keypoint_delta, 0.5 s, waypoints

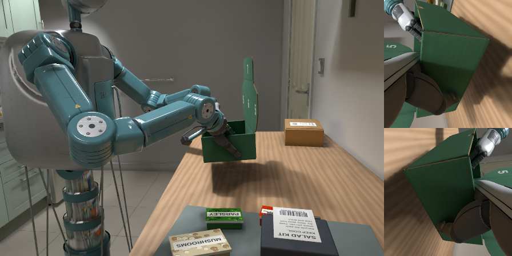R 127 271 859, 60 80 -1, 9 -5 99, 3, tips 15 39 123, 21 56 124, 5 58 125. L 140 274 1102, 64 77 -6, 2 6 100, 3, tips 16 -40 122, 23 -57 124, 5 -59 124. Base. Camera 1230, -1 21 98, 100 4 0

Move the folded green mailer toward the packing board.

R500500500501500505500500496t505533481i499477489m499486493 L500500500499499496499499505t503468482i497520490m500511494 B526377529
